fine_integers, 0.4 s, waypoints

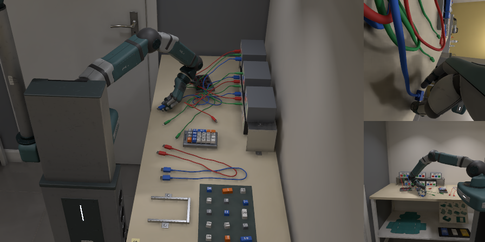R 412 -252 13, -7 72 -69, -100 -9 0, 20, tips 15 22 124, 15 71 125, 7 43 74. Base. Camera -1254 -426 1184, 80 5 -60, 6 -100 0
41203,-25196,1252,-18332,16695,7959,1976,1491,2235,12418,1529,7099,12503,655,4323,7429,0,0,0

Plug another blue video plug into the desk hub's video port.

41686,-25208,1087,-18373,16703,7916,1992,1531,2182,12444,1516,7107,12500,652,4323,7457,10,0,-11
